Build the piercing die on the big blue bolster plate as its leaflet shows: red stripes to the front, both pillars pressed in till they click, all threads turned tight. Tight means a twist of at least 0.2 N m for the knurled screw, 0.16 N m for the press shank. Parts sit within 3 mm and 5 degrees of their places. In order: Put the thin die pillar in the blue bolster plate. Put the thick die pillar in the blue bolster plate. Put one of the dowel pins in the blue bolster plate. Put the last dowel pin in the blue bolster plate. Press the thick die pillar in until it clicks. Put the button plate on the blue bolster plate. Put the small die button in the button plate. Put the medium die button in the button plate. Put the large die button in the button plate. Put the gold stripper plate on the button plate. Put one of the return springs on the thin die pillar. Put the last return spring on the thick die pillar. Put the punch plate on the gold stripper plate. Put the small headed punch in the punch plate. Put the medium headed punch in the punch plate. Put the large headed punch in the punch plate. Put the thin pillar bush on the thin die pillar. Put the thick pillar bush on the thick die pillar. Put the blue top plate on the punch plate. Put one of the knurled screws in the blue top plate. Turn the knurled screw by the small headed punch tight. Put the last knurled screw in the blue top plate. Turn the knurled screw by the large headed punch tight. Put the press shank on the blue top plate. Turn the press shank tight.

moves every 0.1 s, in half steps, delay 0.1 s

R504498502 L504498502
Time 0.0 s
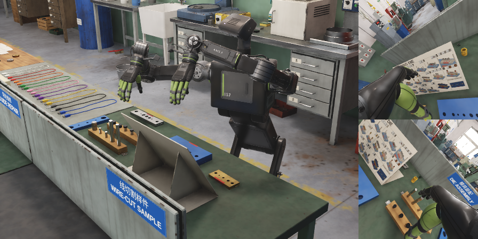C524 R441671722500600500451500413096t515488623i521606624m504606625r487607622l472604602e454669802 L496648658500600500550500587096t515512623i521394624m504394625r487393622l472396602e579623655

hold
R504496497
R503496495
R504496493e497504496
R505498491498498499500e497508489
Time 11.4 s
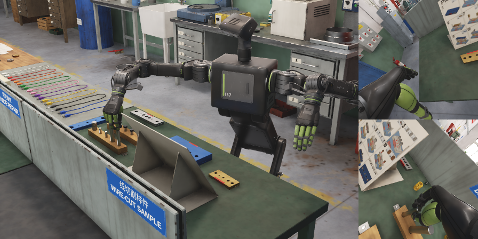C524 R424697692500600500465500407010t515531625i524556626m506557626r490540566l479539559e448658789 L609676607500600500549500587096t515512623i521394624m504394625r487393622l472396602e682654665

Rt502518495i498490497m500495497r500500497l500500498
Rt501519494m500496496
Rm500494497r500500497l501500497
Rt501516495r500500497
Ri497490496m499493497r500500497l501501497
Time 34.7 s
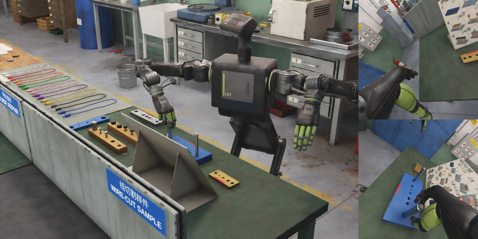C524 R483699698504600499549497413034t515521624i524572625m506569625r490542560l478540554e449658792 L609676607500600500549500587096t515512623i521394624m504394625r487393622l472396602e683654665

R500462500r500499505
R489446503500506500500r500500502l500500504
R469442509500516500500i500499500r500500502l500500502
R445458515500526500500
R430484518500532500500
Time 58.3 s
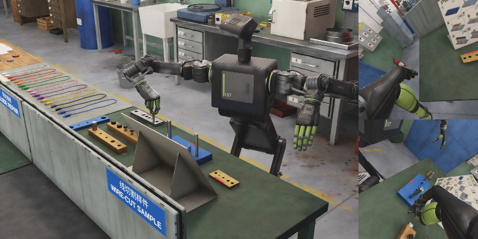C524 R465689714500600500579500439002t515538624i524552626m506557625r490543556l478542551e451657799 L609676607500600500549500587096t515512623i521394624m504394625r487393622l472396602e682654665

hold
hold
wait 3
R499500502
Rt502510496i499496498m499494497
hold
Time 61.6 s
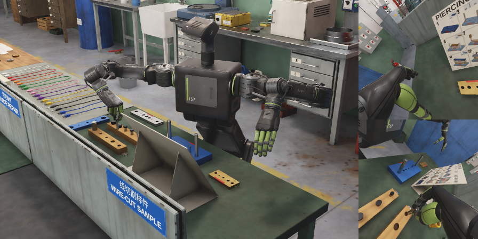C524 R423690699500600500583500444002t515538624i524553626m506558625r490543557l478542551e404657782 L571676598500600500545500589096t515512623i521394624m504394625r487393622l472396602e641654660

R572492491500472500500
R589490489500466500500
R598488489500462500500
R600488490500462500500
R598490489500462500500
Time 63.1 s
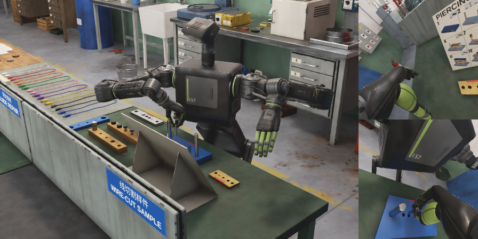C524 R491697690499600501595500532001t515538624i524552626m506557625r490543556l478542551e409665720 L571676598500600500545500589096t515512623i521394624m504394625r487393622l472396602e641655660

R497532505e497508510
R499514502e497502505
Rt500506498i499497499m500495498e499506502
hold
hold
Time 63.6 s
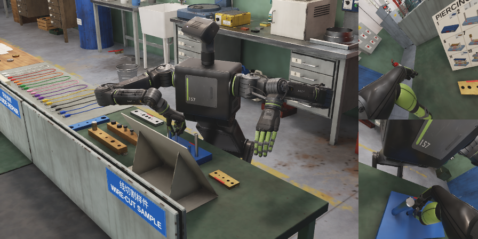C524 R491706690500600500595500533001t515538624i524553625m506557625r490543556l478542551e408669721 L571676598500600500545500589096t515512623i521394624m504394625r487393622l472396602e641654660

hold
hold
R498498503
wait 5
R498498503
R496500502502500497500
R495502501501500494500
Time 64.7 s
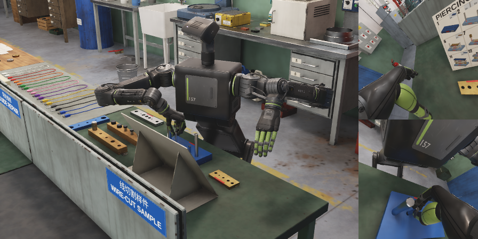C524 R491706690500600500595500533002t515538624i524553625m506557625r490543556l478542551e408669722 L571676598500600500545500589096t515512623i521394624m504394625r487393622l472396602e641654660

R495504501500500496500
R496506502
R498508503501500498500
R501508503
R501508503
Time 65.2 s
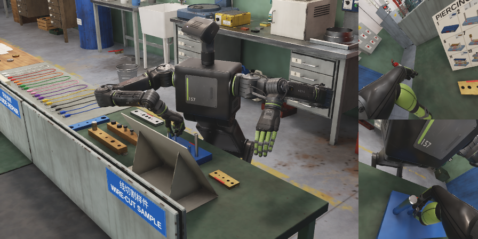C524 R490707690503600501595497532002t515538624i524553625m506557625r490543556l478542551e408671723 L571676598500600500545500589096t515512623i521394624m504394625r487393622l472396602e641654660

R499508502
R499508502
R499508502
R498508503
R498508503
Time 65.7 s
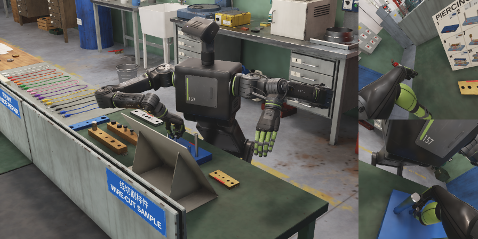C524 R490710690503600502594496532002t515538624i524553625m506557625r490543556l478542551e408672724 L571676598500600500545500589096t515512623i521394624m504394625r487393622l472396602e641654660

R499508502
R499508502
R501510503
hold
R498502503
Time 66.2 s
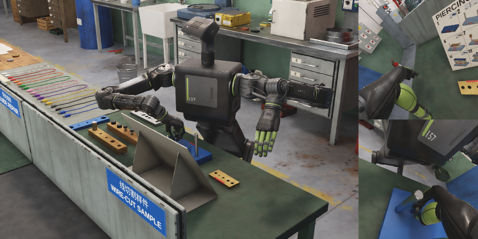C524 R490713690503600501595496532002t515538624i524553625m506557625r490543556l478542551e408674724 L571676598500600500545500589096t515512623i521394624m504394625r487393622l472396602e641654660

hold
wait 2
Rt500503499i500499500m500497499
Rt500501500i500499500m500499500
Rt500498500i500502500m500502500
Rt500496500i500505500m500504500
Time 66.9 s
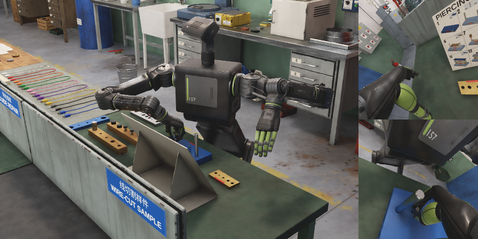C524 R490713690503600501595496532003t515537624i524553626m506557625r490543556l478542551e408674724 L571676598500600500545500589096t515512623i521394624m504394625r487393622l472396602e641654660

Rt500490500i501513500m500511500r500499502l500499501
Ri499514499m500511500r500497503l501497503
Rt500494500i499509500m501504500r500498506l501498505
Ri499503500r500499504
Rr500500503l500500502
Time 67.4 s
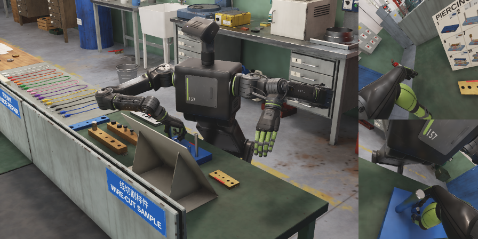C524 R490714690503600501595496532025t515527624i524567625m506567625r490540561l479539555e408674724 L571676598500600500545500589096t515512623i521394624m504394625r487393622l472396602e641654660

Ri500499500r500500502l500500502
Rr500500502
Rr500500502l500500502
Rr500500502
R499492502t500488500i500513500m500513500r500500502l500500502
R501480503t500476500i500524500m500525500
R501472503t500466500i500533500m500532501
R498468503t500472498i500527498m500527500
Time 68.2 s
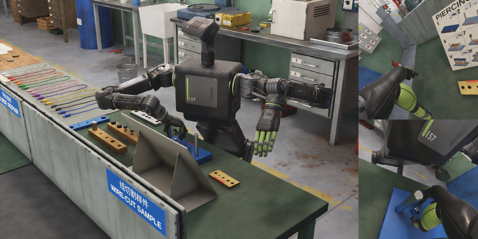C524 R490712690503600501595496532048t515516625i524579626m507579625r490540565l478539559e408673724 L571676598500600500545500589096t515512623i521394624m504394625r487393622l472396602e641654660

R498474503l501500500
Ri500505499
hold
hold
hold
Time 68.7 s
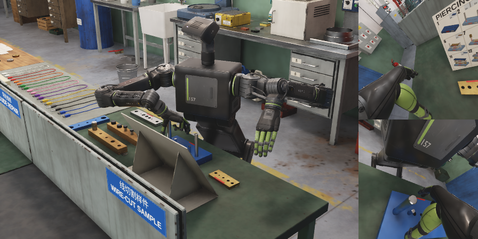C524 R490707690503600501595496532096t515488623i524606624m507606625r490540566l479539559e408671723 L571676598500600500545500589096t515512623i521394624m504394625r487393622l472396602e641654660

R499498502t505502501i500502499m500501500
Rt532523502i500509496m499509499r500499505l500500502
Rt556553490i502524486m499522495r498509535l500499513
Rt553579470i502529480m498535485r493551554l493521540
Rt516587454i502525480m498531483r493595531l483564537
Rt489580457m499520487r495588499l478579510
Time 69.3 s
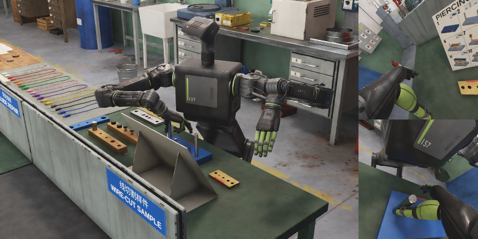C524 R488708688503600500594497533089t576530612i526633608m505636616r486568617l477547591e408672723 L570676597500600500545500589096t515512623i521394624m504394625r487393622l472396602e641654660

Rt471566468i501507492m500511490l485558486
Rt475533489i499499501m500504496r500513490
Rt476514502i493478518m499481513r500494504l500504496
Rt471499508i490446530m499433520r502457516l502484510
Rt461486507i493420522m501402488r505415497l512442512
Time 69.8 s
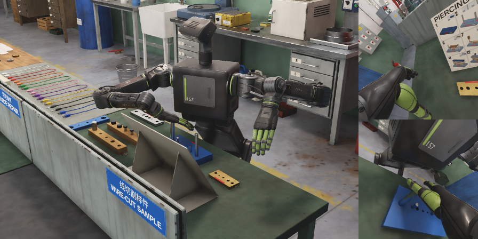C524 R487708691508600500593493537046t583580583i524636605m504646608r483636606l458619588e407673726 L569675599501600499545500589096t515512623i521394624m504394625r487393622l472396602e642655661

Rt452474498i498430507m502422458r506417460l518424481
Rt457475491i500459497m503463453r505451451l515443463
Rt463482489l509481464
Rt467490491i500495499l504498486
R498502483503500499500t474491492r500500494l502499494 B500500500
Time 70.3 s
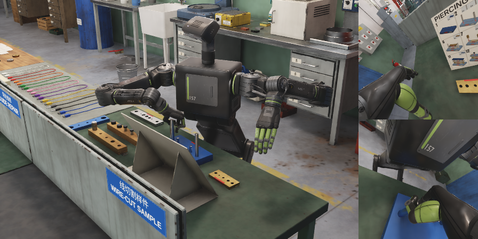C524 R491707697504600500594496534000t543550584i517550625m506544576r490540572l477539566e407672726 L571675601500600499545501589096t515512623i521394624m504394625r487393622l472396602e642654660

R502502485t477493493m500500499l501500496
Rt484495493l500500497
hold
Rt488498493
R506498462503498499500 L502504492
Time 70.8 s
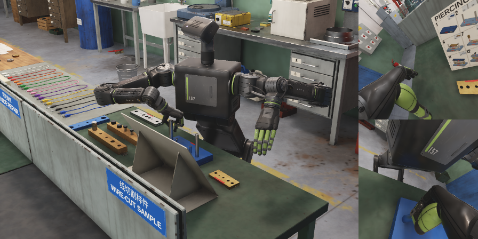C524 R490707700504600500594497533000t528541581i517548624m506545575r490540566l478539560e406671729 L570675600500600499545500589096t515512623i521394624m504394625r487393622l472396602e641654660

R506482462m501498500
R506456462t489499493
R507422467t491499493m501497499
R509392468
R501386473504500500500t493499493m500500499e505438471
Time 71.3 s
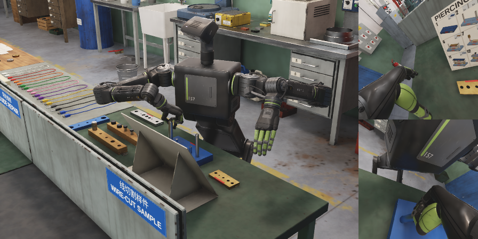C524 R490696696505600498595496531000t520542581i517548624m507543575r490540566l478539560e407665724 L570676599500600500545500589096t515512623i521394624m504394625r487393622l472396602e642654660

R482400495506506501500t500501497
R446420501504516498500t502501499
R417448501503520495500
R399478495503524495500t502501500
R398498485502526497500e479504580
